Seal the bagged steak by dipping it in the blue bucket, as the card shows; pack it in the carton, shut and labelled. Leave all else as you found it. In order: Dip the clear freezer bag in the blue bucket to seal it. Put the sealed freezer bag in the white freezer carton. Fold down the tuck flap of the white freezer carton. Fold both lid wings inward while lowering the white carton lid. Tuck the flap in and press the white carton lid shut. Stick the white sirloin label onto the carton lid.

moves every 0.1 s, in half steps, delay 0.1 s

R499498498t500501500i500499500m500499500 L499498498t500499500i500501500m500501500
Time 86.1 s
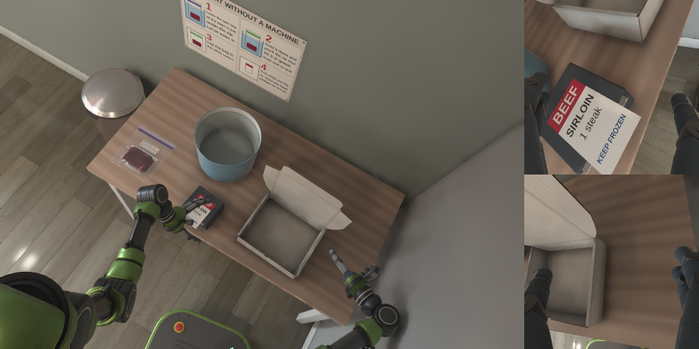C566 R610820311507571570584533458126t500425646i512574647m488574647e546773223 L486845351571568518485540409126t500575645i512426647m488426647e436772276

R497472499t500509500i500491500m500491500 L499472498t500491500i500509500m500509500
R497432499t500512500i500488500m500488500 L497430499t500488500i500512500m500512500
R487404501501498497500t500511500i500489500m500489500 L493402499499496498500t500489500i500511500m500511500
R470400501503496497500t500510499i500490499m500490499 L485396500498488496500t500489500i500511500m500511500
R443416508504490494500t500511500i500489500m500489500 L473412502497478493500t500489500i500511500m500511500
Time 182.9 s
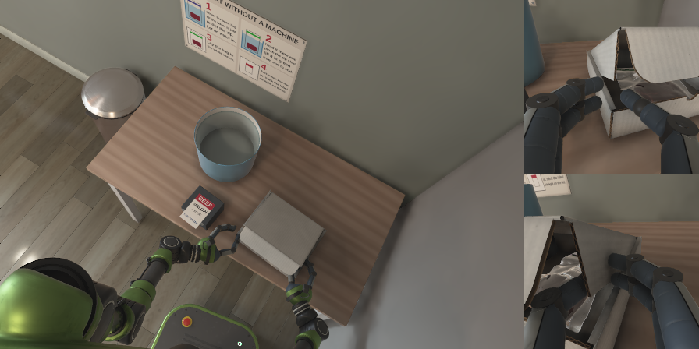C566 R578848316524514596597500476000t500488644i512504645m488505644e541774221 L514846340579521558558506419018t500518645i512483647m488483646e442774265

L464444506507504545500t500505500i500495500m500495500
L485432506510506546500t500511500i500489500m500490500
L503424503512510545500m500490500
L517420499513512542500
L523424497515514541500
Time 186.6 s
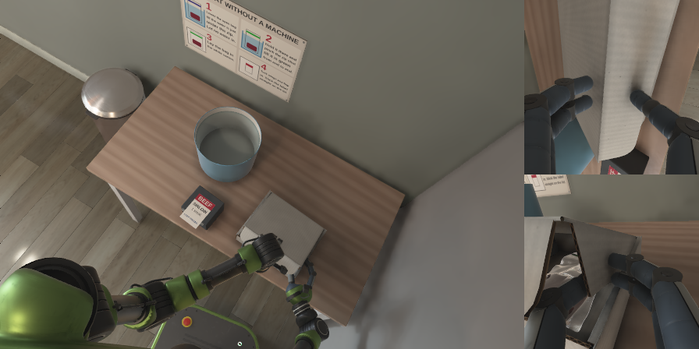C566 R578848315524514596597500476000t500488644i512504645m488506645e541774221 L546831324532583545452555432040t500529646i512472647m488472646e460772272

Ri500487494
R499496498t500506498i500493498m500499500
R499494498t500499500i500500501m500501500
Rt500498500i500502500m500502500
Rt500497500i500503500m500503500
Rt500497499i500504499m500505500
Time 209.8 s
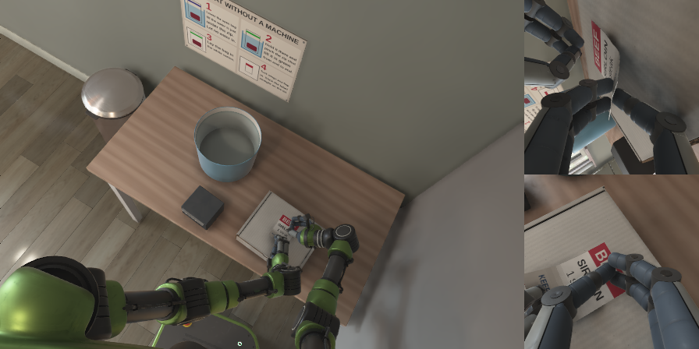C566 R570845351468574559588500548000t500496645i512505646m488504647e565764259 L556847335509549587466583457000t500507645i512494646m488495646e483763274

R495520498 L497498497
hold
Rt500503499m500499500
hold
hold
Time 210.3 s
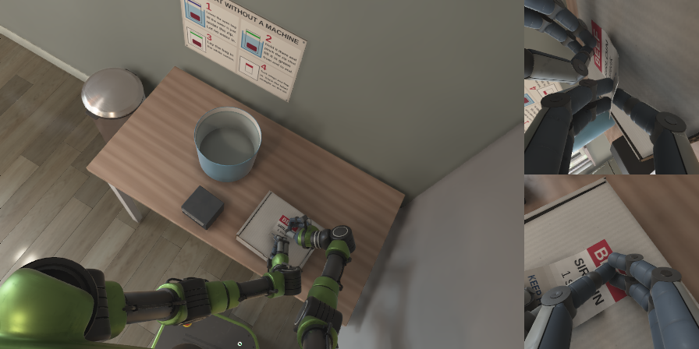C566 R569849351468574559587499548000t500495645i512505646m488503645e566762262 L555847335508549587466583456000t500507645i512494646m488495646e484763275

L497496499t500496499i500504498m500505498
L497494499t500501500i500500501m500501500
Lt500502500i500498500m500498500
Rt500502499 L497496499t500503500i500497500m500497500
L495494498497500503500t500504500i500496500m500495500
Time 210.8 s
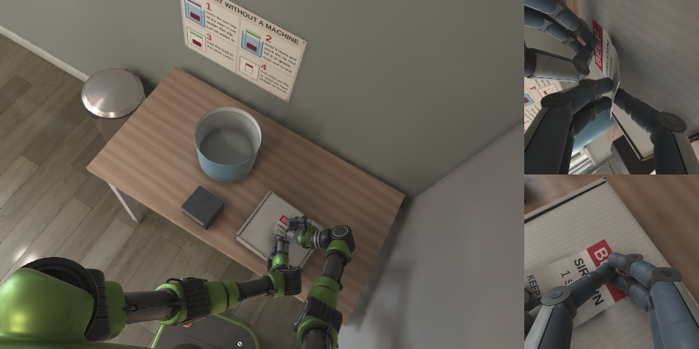C566 R569849351468574559587499549000t500495645i512505646m488503645e566762262 L555847335508549587466583456000t500509645i512493647m488494647e483763274

L493492494495500504500t500508500i500491500m500490500
L493490492493500505500t500509500
L491492489493500505500t500509500
Rm500502502
Rm500503502 L493496494t500504499
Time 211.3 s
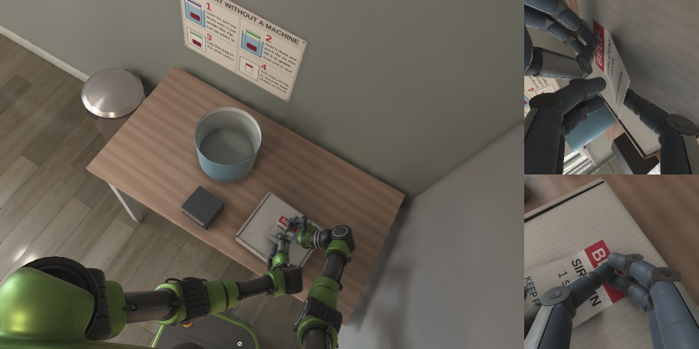C566 R569849351468574559587500549000t500494645i512505646m488500644e566763262 L555845334507552585464581454017t500519646i512485647m488485646e482764274

R499504498t500502498 Lt500502499
Lt500500499
Rt500502499m500504502 Lt500499500
hold
L495498493498500501500t500498500
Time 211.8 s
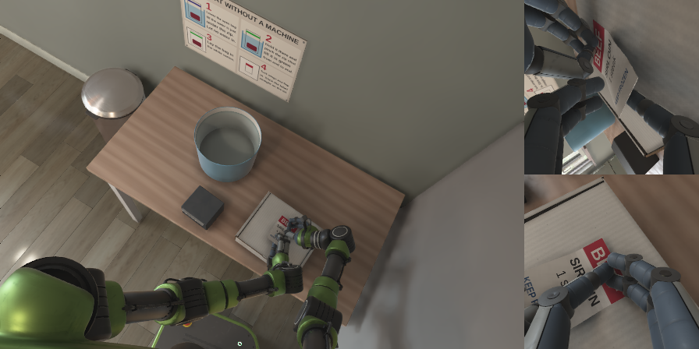C566 R569849351467574559587500549000t500493645i512504646m488499643e566763262 L555845334507553585463580453021t500522645i512484647m488483647e482764274

L492498490494500502500t500498500
Rt500502499 L489498485493500505500t500498500
Rm500505503 L486498482492500506500t500498500
L485498480492498506500
Rt500502499m500506503 L488498486493498505500
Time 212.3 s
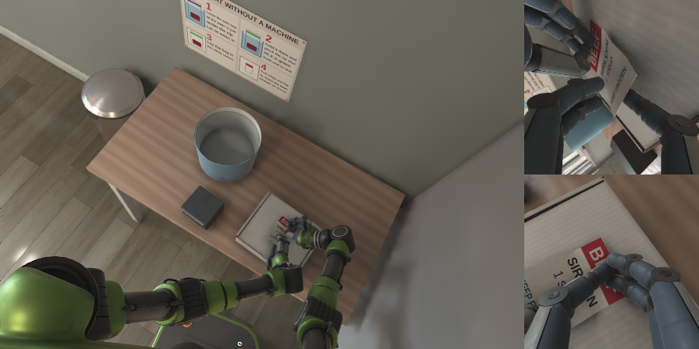C566 R569849351467574559587500549000t500493645i512504646m488499643e566763262 L554845332506555583461578451018t500519646i512484647m488483647e481764274

hold
Rt500501499 Lt500499500
L500500500
hold
hold
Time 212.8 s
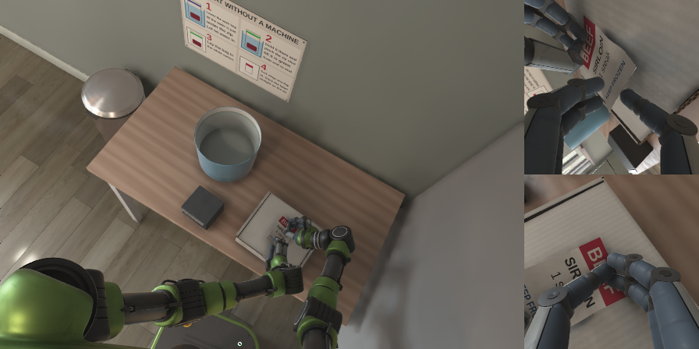C566 R569849351468574559587500549000t500493644i512504646m488501644e566762262 L552845330504558581460576448017t500518646i512484647m488483647e481765274

L500504500
L503508501
L506508504
L510504509t500496500i500504500m500504500
L508500510t500495500i500505500m500505500
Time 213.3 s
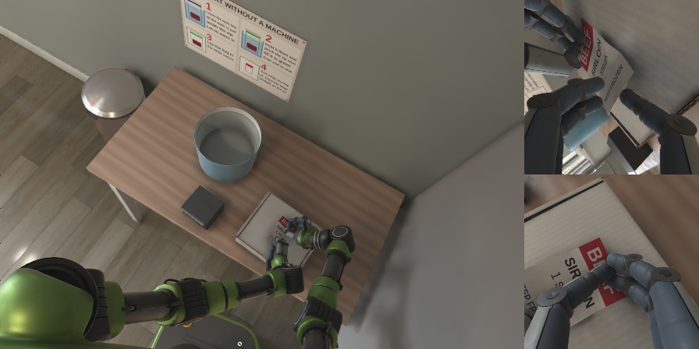C566 R569849351468574559587500549000t500493644i512504646m488501643e566762262 L553846331504558581460576448017t500517646i512484647m488483647e482764274

Rm500505503 L506500508t500495500i500505500m500505500
Lt500495500i500505500m500505500
L501498502t500495500i500505500m500505500
Lt500495500i500505500m500505500
Lt500495500i500506500m500505500
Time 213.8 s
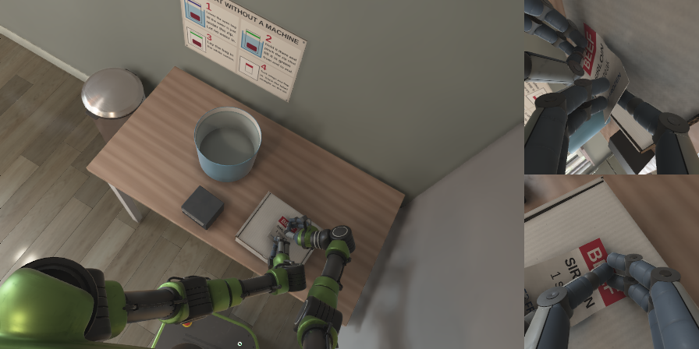C566 R569849351468574559587500549000t500493644i512504646m488500643e566762262 L554847332504558581460576448003t500511646i512490647m488490647e485762275

Rt500500499m500506503 Lt500498499i500501499m500501499
Lt500495497i500503498m500504498
R497496499 Lt500491495i500506496m500507496
R500486500 Lt500490495i500508496m500508496
R500478500t500501500 Li500508497
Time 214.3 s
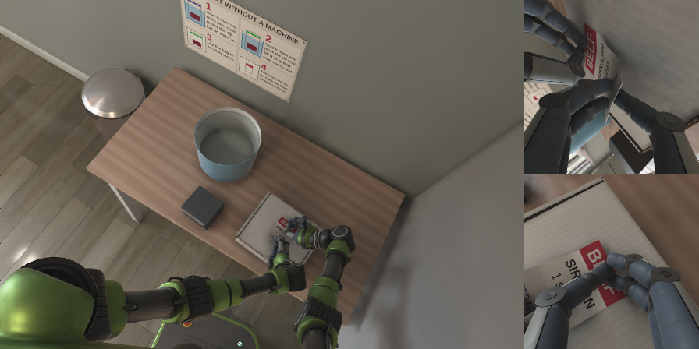C566 R569849351468574559587500549000t500493644i512504646m488501643e566763262 L555847332504558581460576448000t500508645i512493646m488492647e485762275

R501472502 Lm500508497
R498472501t500507498i500496498m500496498
R498474501t500512494i500491495m500490495
R498482501t500513494i500490495m500489495 Lm500506498
Rt500506498i500495498m500494498
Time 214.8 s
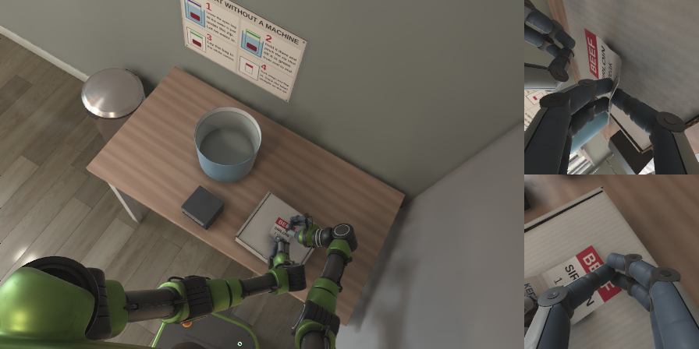C566 R569844351468574559588500548000t500496643i512503645m488504645e564764259 L555847332504558581460576448000t500507644i512494646m488493646e485762275

Rt500498502i500501501m500500501
Rm500501501
hold
Rt500499500
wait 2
R496498500 L496498500
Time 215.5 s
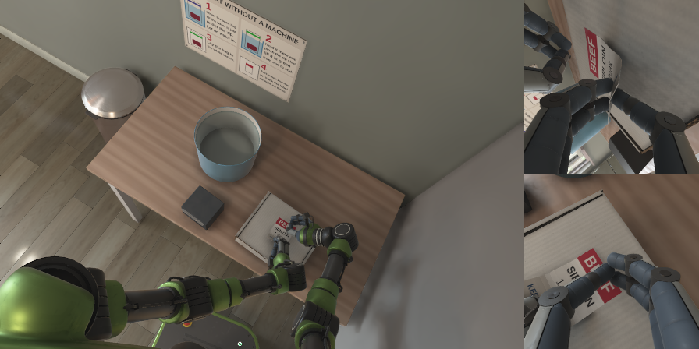C566 R569843352468574559588500548000t500494644i512504646m488504646e564764259 L555847332504558581460576448000t500507644i512494646m488493646e485762275

Rt500501500m500499500
hold
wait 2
R493500499m500498499 L502498499500504500500
R487504501 L506498500500506500500
R483506501t500501500 L509498501500508500500
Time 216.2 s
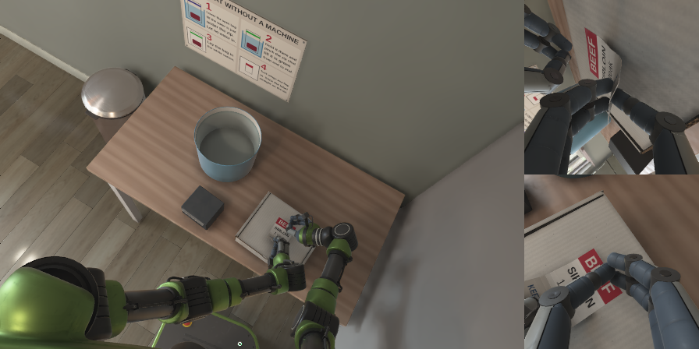C566 R569843352468574559588500548000t500495644i512504646m488504646e564764259 L555847332505558581459575449000t500507644i512494646m488493646e484763275

R483506501 L507498501500508500500
R483508501 L504498500
R485510500
R491514499t500501500
R495518498
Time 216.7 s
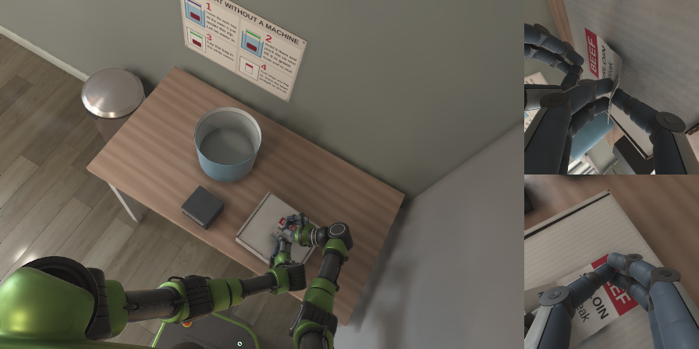C566 R566846352468574559588500548000t500495644i512504646m488504646e563764260 L556847333508558581457575450000t500507644i512494646m488493646e485762275

R497520499m500498499
R497520499
hold
R497508497
hold
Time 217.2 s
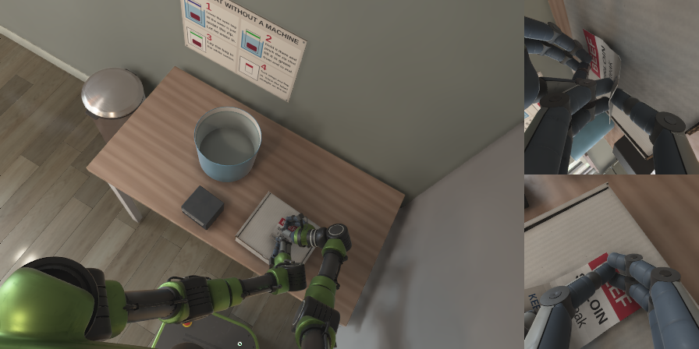C566 R566849352468574559588499548000t500495645i512504646m488502645e565763262 L556847333508558581457575450000t500507644i512494646m488494646e485762275

hold
R496508495 Lt500494498i500506497m500504498
R496510495 Lt500498499i500502499m500502499
Rm500500501 Lt500501500i500499500m500499500
Lt500502500i500498500m500498500
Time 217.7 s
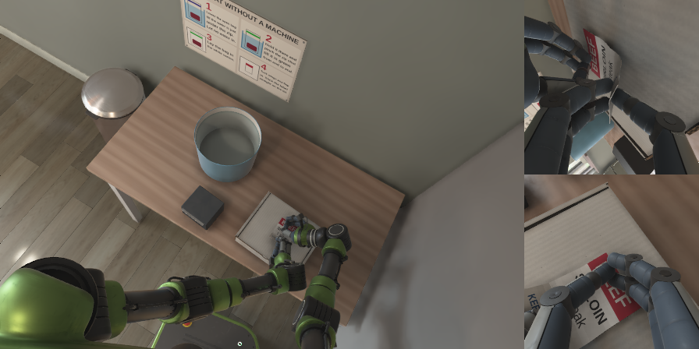C566 R566849353468574559587499548000t500495645i512504646m488502644e565763263 L556847333508558581457575450000t500507645i512493646m488493646e485762275

Lt500504500i500497500m500496500
Lt500505500i500495500m500495500
Lt500510500i500492500m500492500
Rm500501501 L497500499t500510500
L493500494t500509501
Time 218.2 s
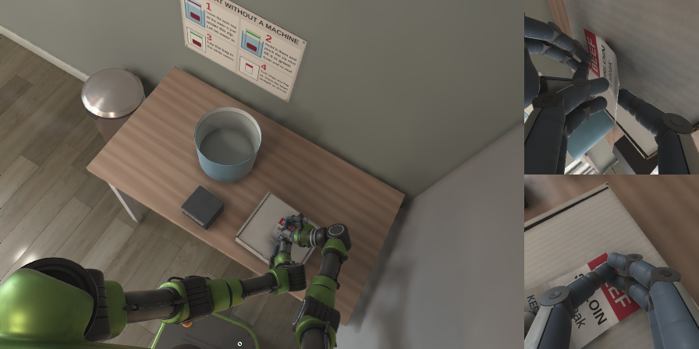C566 R566849353468574559588499548000t500495645i512504646m488502644e565763263 L556847333508558581457575450010t500514644i512487646m488487646e485762275

Rt500501499 L488498487t500507501
L482498482
Rt500501499m500502502 L482496477
L481498475t500501500
Rt500501500 L485498478t500499500
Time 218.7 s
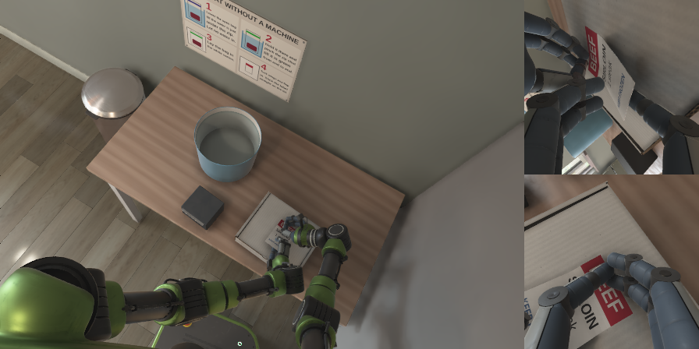C566 R566849352468574559587500548000t500494644i512504646m488500643e565763263 L554846330508558581457576450021t500522646i512484646m488484646e482764274

R497508497m500503502 L488498486t500498500
Lt500497500
hold
Lt500498500
Rt500501499 Lt500498500
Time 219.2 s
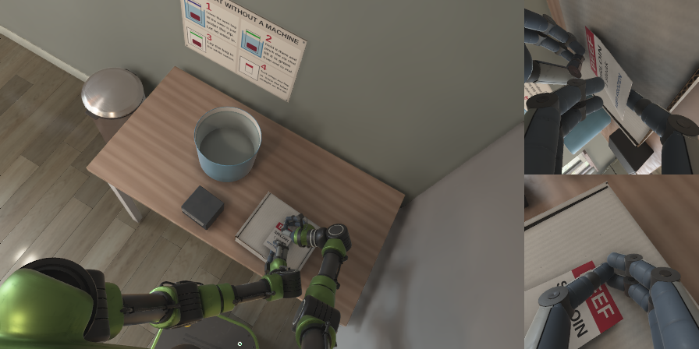C566 R566849352468574559587499548000t500494645i512504646m488501643e565762263 L553846328508558581457575450018t500520646i512484646m488484646e479765273

hold
Rt500500499m500504502 Lt500498500
L500500500
hold
hold
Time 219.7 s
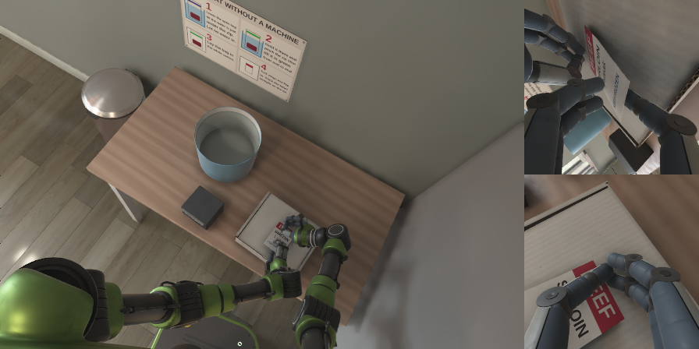C566 R566849353468574559588499548000t500493644i512504646m488501643e565762263 L553846328508558581457575450016t500517646i512484646m488484646e479765273

L500500500
Lt500501500
hold
hold
R496504495
R496490495495500498500
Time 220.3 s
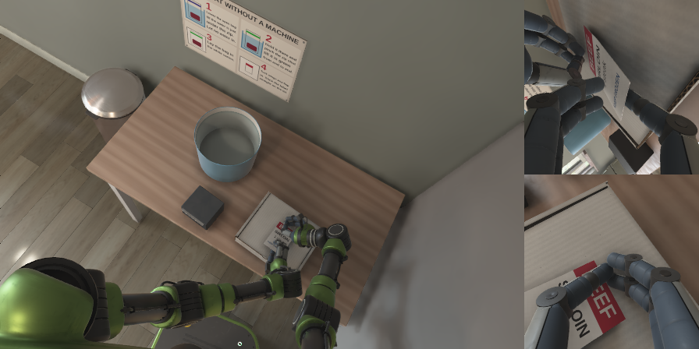C566 R566849353468574559588499548000t500493644i512504646m488501643e565762263 L553847328508558581457575450017t500518646i512484646m488484646e480765273

R495476493492500497500
R494474490489500494500m500503502 L502498506
R492480486486500493500 L506498510
R489490485485500491500t500503499i500498499m500499500 L509498516
R489498485485500491500t500508496i500493497m500494497 L509498516
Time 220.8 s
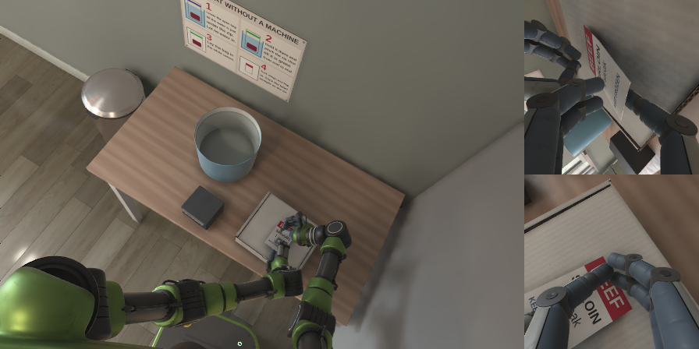C566 R565846351471579553588500548000t500493644i512504646m488504646e562765259 L554846329508558581457575450017t500518646i512484646m488484646e480765273

R492506490489500494500t500513493i500490495m500490495 L505500511
R495512493492500497500t500506497i500495497m500495497 L502498506
R497518497t500499501i500501500m500501501
R497520497t500497502m500502501
R497522497
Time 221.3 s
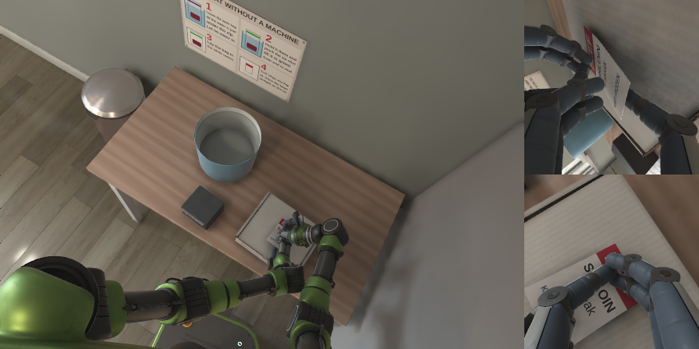C566 R564848349473584548588500548000t500495643i512503645m488504645e561765259 L555846331508558581457575450017t500518646i512484646m488484646e483763274

R497522497t500499501
R496522495
hold
hold
hold
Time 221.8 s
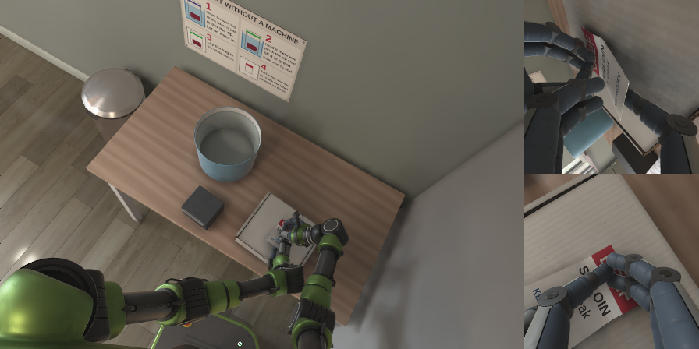C566 R565850350474583549588499548000t500493644i512504646m488501642e562764262 L555846331508558581457575450017t500518646i512484646m488484646e483763275

hold
L495500493494500502500
L490500487490500506500
L485500480485500511500
L482500477483500511500
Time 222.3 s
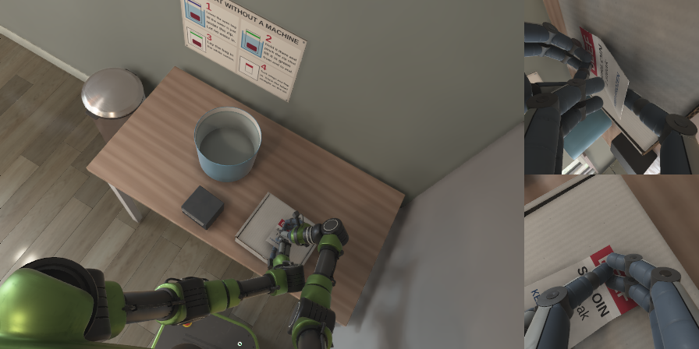C566 R565850350474584548588500548000t500493645i512504646m488498641e562764262 L555847330507561579456573448017t500518646i512484646m488484646e483763275

L486500482t500501500
Rt500508496i500496498m500503504 L490500487493500505500
Rt500514493i500492496m500499502
Rt500516492i500491495m500498501 L494498492
Rt500516493i500492496m500498502
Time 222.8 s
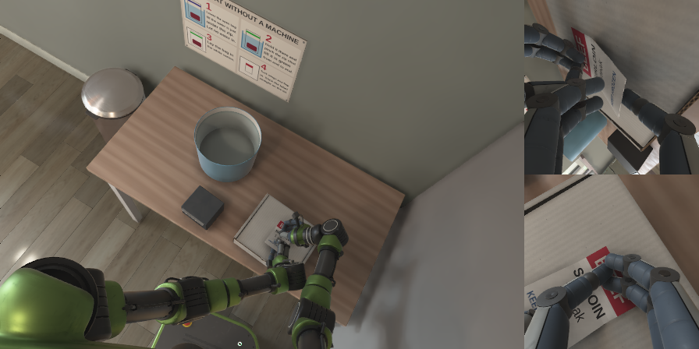C566 R564850349473584548587501548000t500493644i512501644m488496639e562764262 L553847328504566575452567444016t500517646i512484646m488484646e483763275

Ri500493497 L495498493498500501500t500502499
L496498495496500502500t500500499
L495500498495500504500t500499500
Rt500515493m500497501 L497500499
hold
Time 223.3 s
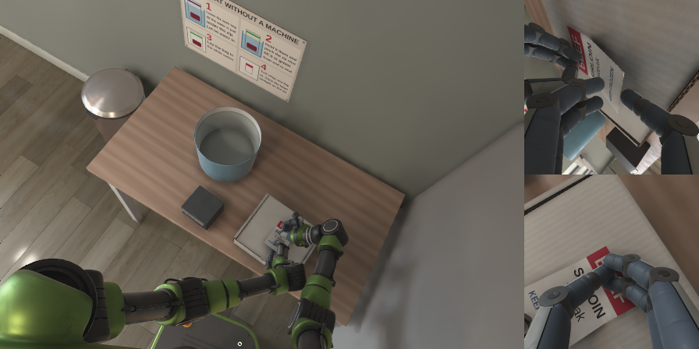C566 R564850349473584548588500548000t500495644i512501644m488496640e562764262 L552847327503567574451565442017t500518645i512484646m488484646e483763275

hold
hold
L483496485
L470492473499500498500
L461488473495500489500
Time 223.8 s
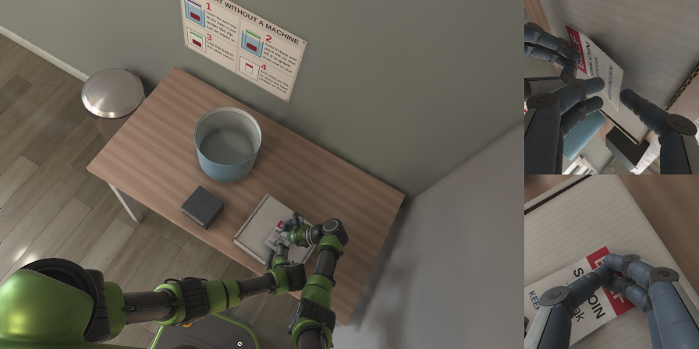C566 R564850349473584548587500548000t500495644i512501645m488496640e562764262 L551847326503568573451565442016t500518646i512484646m488484646e482764275

R494510496 L461480484494500479500
R493494494502502499500 L461476494490502470500
R490476491504502500500t500515493 L462472503489502461500
R485462485507502501500t500515493m500496500 L464470506487502458500
R481456475508502503500 L463468504489502457500
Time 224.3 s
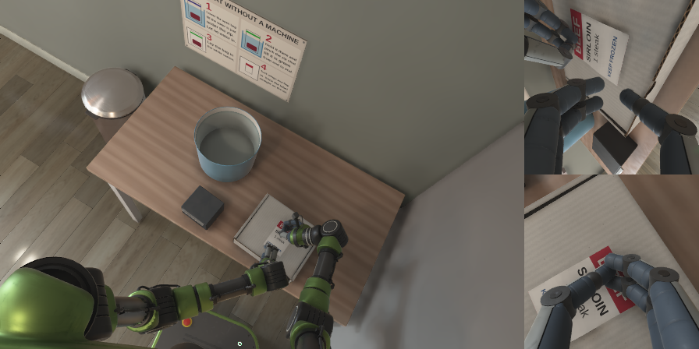C566 R564848348474583549588500548000t500496644i512502645m488498642e561765259 L544842323517571568463569438016t500518646i512484646m488484646e463771270

R473468459509504505500 L463466504489502457500
R466486449510506504500m500494498 L463468504489502457500
R469504456509504505500 L464468508487502458500
R480516472t500508496i500497498m500499500 L463468511485500459500
R491524489503502501500t500501500i500502501m500504503 L461464520483498459500
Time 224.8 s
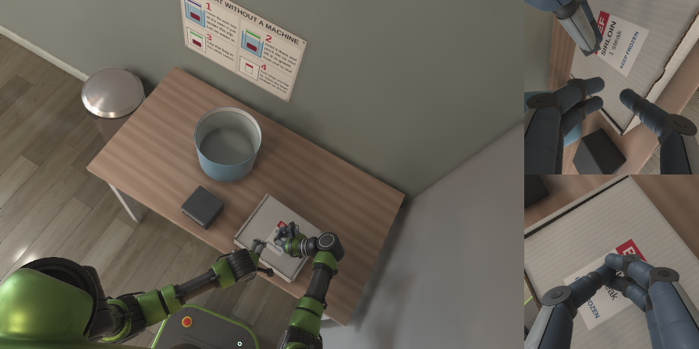C566 R558844340473579555589500545000t500496645i512502645m488498643e554771245 L536835324540568561485571431016t500518646i512484646m488484646e442774264

R496532495i500502501m500505503 L461460531482496462500
R499532498t500501499 L457452543480494463500
R499530498t500501499i500501500m500505502 L457448552477490464500
R499520498 L454446556473490466500
Ri500500499 L455446559473488466500
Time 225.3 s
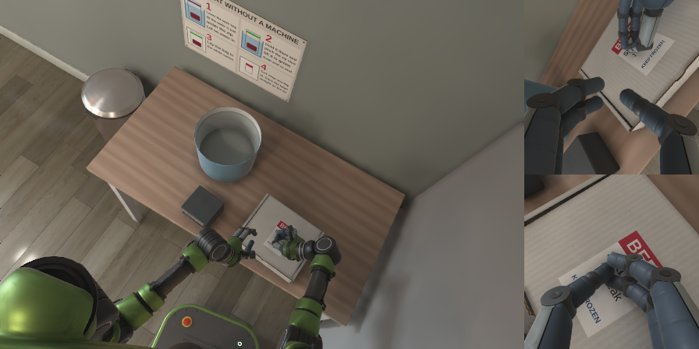C566 R558850340473578556590500544000t500494646i512504646m488498642e555771245 L528825333557563553508559420016t500518646i512484646m488484646e434773257

Ri500499500 L453448560474490468500
R498508494t500501499 L457450559476490469500
R498492494 L471464540483492479500
R497474493m500506504 L486482519491496489500
R493462488t500501499m500506503
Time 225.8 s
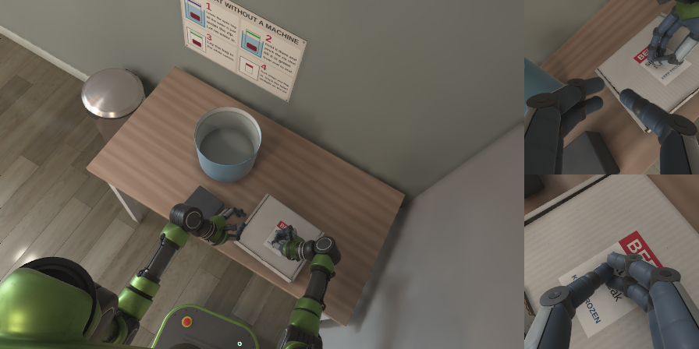C566 R557849340473579555590500544000t500494645i512504646m488500643e555771245 L519816344567559546524541412016t500518646i512484646m488484646e438774257

R486460477
R475472465t500500499
R468488455m500505502
R474504463
R484518476m500502501
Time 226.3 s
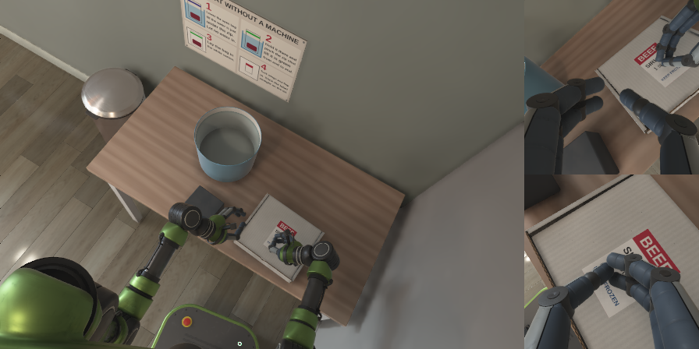C566 R553843334473579555590500544000t500494645i512504646m488504645e551773237 L519815344567558546525540412016t500518646i512484646m488484646e438774257

R494526492
R498530496t500501500m500500501
R499530498t500506497i500496498m500495498
R499528498t500512494i500492496m500490496
R499518498t500511494
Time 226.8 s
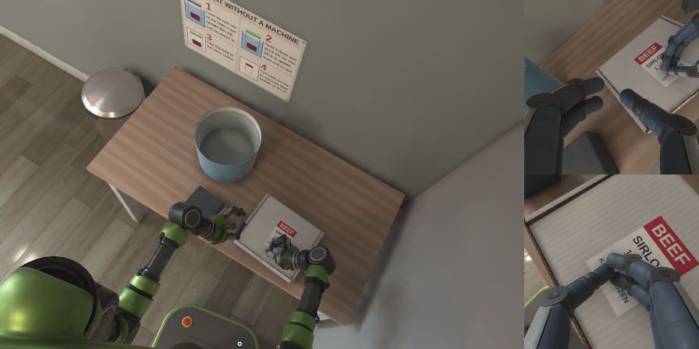C566 R552849332473579555590500544000t500495644i512503645m488504645e550773236 L519815344567559546525540412016t500518646i512484646m488484646e438774257

Rt500503499i500498499m500498500
Rt500499501i500502501m500502502
hold
Rt500499500
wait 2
R495504493i500499500
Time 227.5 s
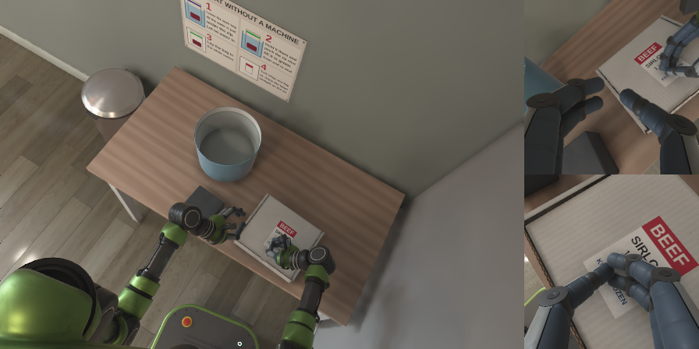C566 R552850333473578556590499544000t500494644i512504646m488502644e550773237 L519815344567558546525540412016t500518646i512484646m488484646e438774258

R496494495
R502480504t500501500
R511470517
R524472533
R530486542
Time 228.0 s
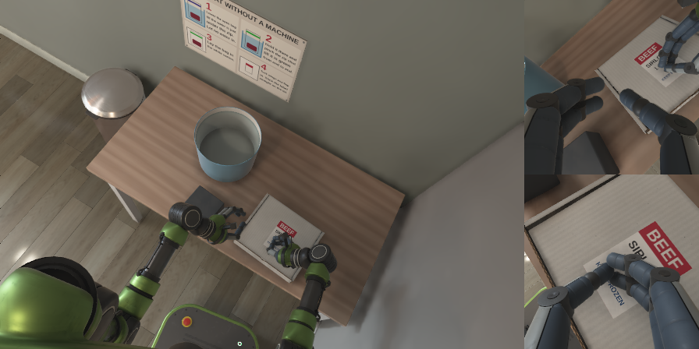C566 R553846334473579555590500544000t500494644i512504646m488504645e550773237 L519815344567559546525540412016t500518646i512484646m488484646e438774257

R524508533t500501500m500499500
R514522518
R504532505
R500532500t500502500
R499524498
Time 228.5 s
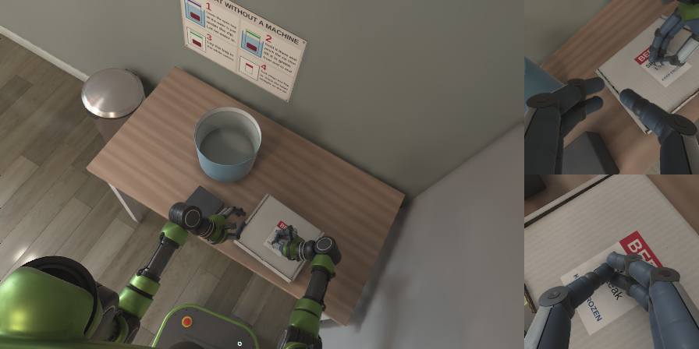C566 R558849340473579555590500544000t500494645i512504646m488502645e554771245 L519815344567559546525540412016t500518646i512484646m488484646e438774257

R495516493
R495496493
R498476494
R509470511t500501499
R520474528
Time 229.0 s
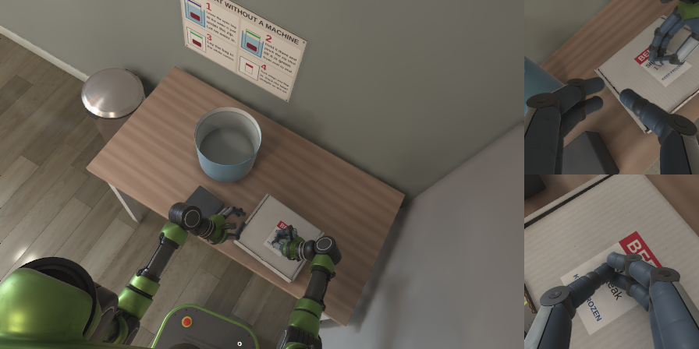C566 R558848340473579555590500544000t500495645i512504646m488504646e554771245 L519815344567559545525540412016t500518646i512484646m488484646e438774258

R527488539
R526500537m500499500
R520512527t500502500
R509524511
R503530503
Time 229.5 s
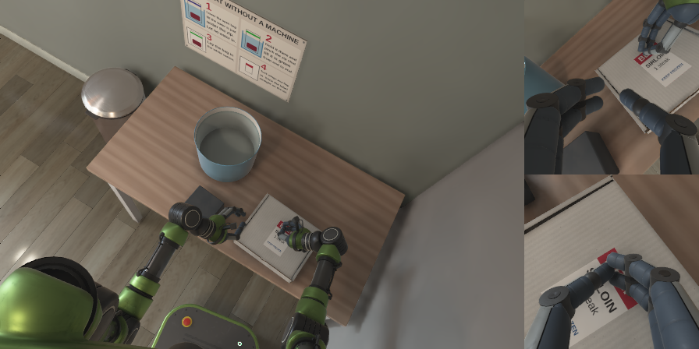C566 R563847347473579555590500545000t500494645i512504646m488503646e559768253 L519815344567559546525540412016t500518646i512484646m488484646e438774257

R499530498
R498524496
hold
hold
hold
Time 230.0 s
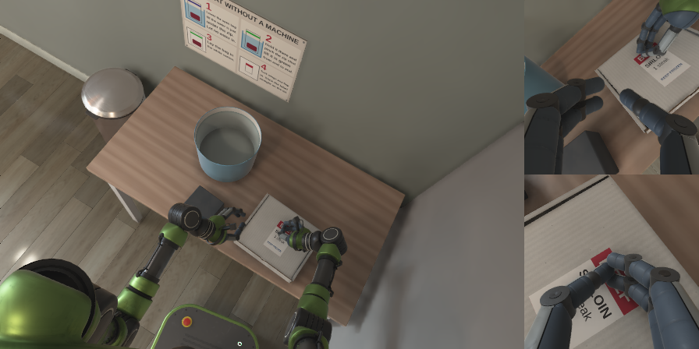C566 R563849348473578556590499544000t500494645i512504646m488500643e560766256 L519815344567558546525540412016t500518646i512484646m488484646e438773257

hold
Rt500501499m500503503
L500498500
R494514490i500500499m500504503 Lt500504500i500495501m500495501
R495492487501502502500t500495500i500506500m500510504 Lt500511500i500488501m500488501
R496466484502504504500t500483501i500516501m500521504 Lt500511500i500489500m500489500
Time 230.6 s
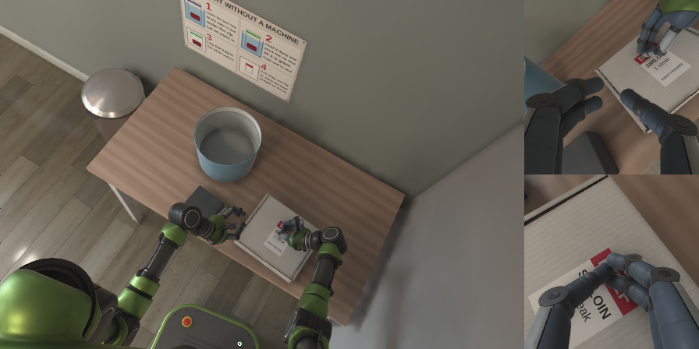C566 R563849348473578556590499544000t500493645i512504646m488500643e560766256 L519815344567558546525540412020t500519646i512482647m488482647e438774258

R499442483505506502500t500476501i500522501m500522503 Lm500492500
R504424479508510503500t500480500i500519500m500522501
R510428457512520502500i500512500
R518432439514530503500t500496500m500508500
R525438423517536504500m500503500
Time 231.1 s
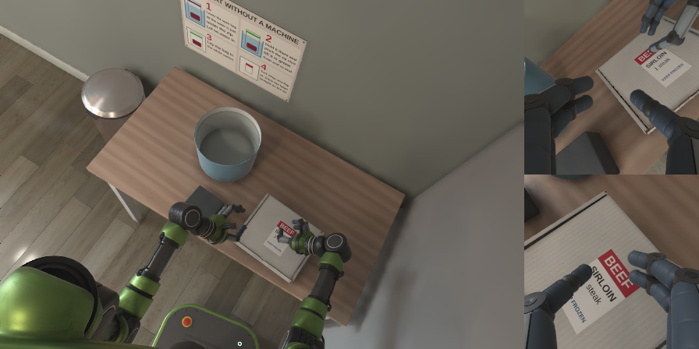C566 R565837343477575562593499536040t500470645i512526646m488527646e555771244 L519815344567558546525540412039t500529646i512473646m488472647e438774257

R527438418517538504500t500501500
R528440415517540504500
R529440417519542503500
R529442417519542503500m500499500
R526444420516538502500t500501500
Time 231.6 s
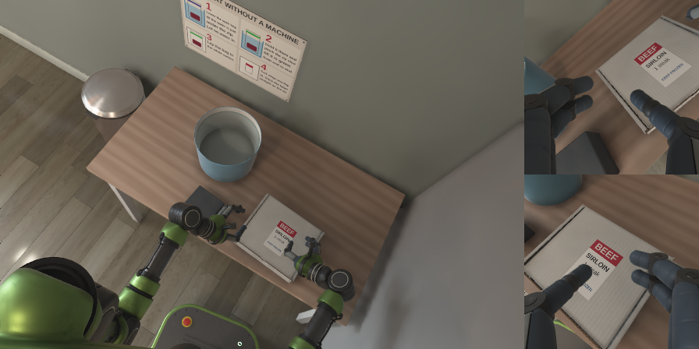C566 R571824326495566575600499507041t500470645i512527647m488529646e541774220 L519815344567559546525540412039t500529646i512472646m488472647e438774257

R518460443512528502500
hold
hold
R502498499
hold
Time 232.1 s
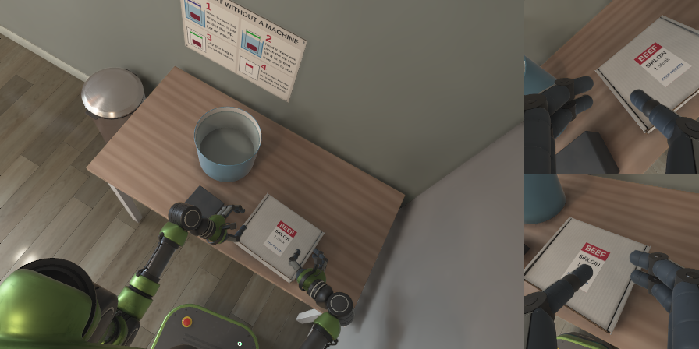C566 R574817317506562579600500492040t500471645i512527647m488528646e531772209 L519815344567558546525540412039t500529646i512472646m488472647e438774258

hold
hold
R498500496 L498498496
L498500494
hold
